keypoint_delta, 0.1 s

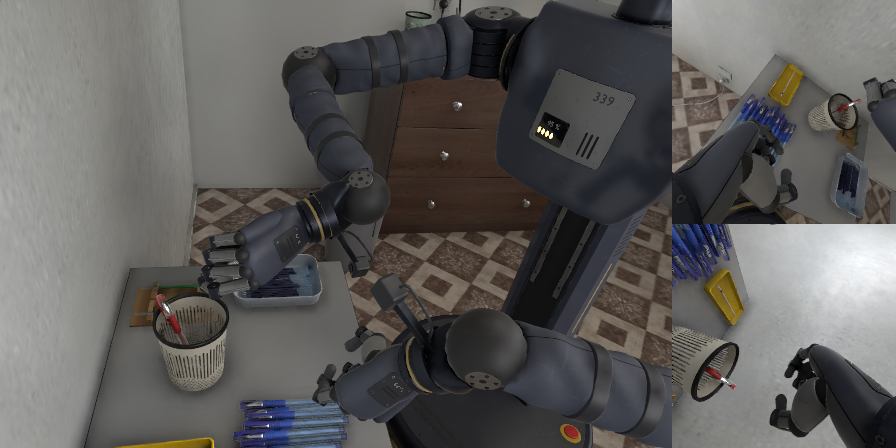R -126 416 469, -90 37 22, -23 1 -97, 15, tips 17 26 107, 17 68 108, 6 44 74, -10 40 66, -21 39 59. L 55 490 398, -24 52 82, 58 -60 55, 12, tips 17 -28 106, 17 -66 108, 6 -44 74, -10 -41 66, -21 -39 59. Camera 1263, 6 58 81, 99 -10 0

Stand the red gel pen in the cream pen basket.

R501498499501500506499500497t500500500i500500500m500500500r500500500l500500500 L500500500497503498502498503t500500500i500500501m500500500r500500500l500500499
